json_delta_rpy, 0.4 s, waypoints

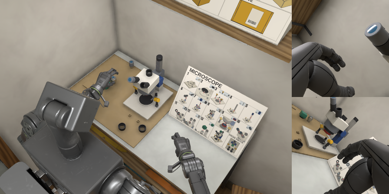R 442 -129 156, 27 32 -91, 58 70 42, 64, tips 12 1 105, 20 77 105, 6 78 106, -8 34 56, -18 33 50. L 521 320 226, 81 14 -58, -57 -10 -82, 38, tips 13 -14 105, 20 -64 105, 5 -65 105, -8 -34 55, -18 -33 50. Base. Camera -112 -426 1278, 47 40 -78, 64 -76 0

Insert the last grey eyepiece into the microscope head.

{"right": {"position": {"x": -0.9, "y": -2.4, "z": 0.1}, "rotation": {"roll": 0.1, "pitch": -0.1, "yaw": 0.0}, "thumb": {"thumb_x": 0.0, "thumb_y": 0.8, "thumb_z": 0.0}, "index": {"index_x": 0.0, "index_y": 0.5, "index_z": 0.0}, "middle": {"middle_x": 0.0, "middle_y": 0.1, "middle_z": 0.0}, "ring": {"ring_x": 0.0, "ring_y": 0.0, "ring_z": 0.1}, "little": {"little_x": 0.3, "little_y": 0.1, "little_z": -0.7}}, "left": {"position": {"x": -1.0, "y": -2.6, "z": 1.5}, "rotation": {"roll": 0.2, "pitch": 0.0, "yaw": 0.0}, "grip": 0.48, "thumb": {"thumb_x": -0.7, "thumb_y": 0.8, "thumb_z": 0.0}, "index": {"index_x": 0.0, "index_y": -0.1, "index_z": 0.0}, "ring": {"ring_x": 0.0, "ring_y": 0.0, "ring_z": -0.5}, "little": {"little_x": 0.2, "little_y": 0.0, "little_z": 0.1}}, "base": {"forward": 5.0, "left": 10.0, "turn_left": 0.0}}
